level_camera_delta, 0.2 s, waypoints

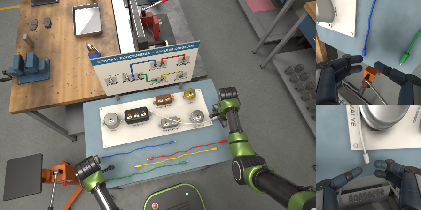R 349 1028 390, -1 98 22, -32 -21 92, 23, tips 0 -21 130, 12 20 131, -12 19 131. L -297 1000 110, -22 88 42, 27 47 -84, 23, tips 0 20 129, 12 -19 131, -12 -19 131. Base. Camera 1075, 0 91 41, 100 0 0

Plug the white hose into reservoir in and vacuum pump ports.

R510512502497501497499t500499500i500500500m500500500 L502509494498500500500t500500500i500499500m500499500 B500500500
